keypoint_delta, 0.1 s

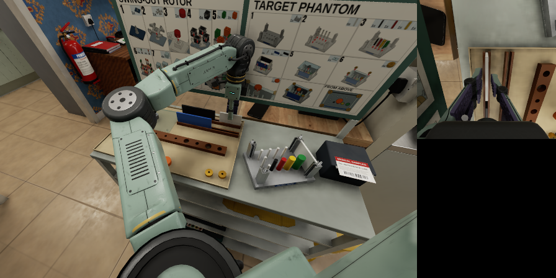R 94 414 529, 0 100 0, -30 0 -95, 18. Base. Head -23 47. Camera 1347, 0 73 68, 100 0 0

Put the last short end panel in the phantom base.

R500500500495500483506500517 B500500500
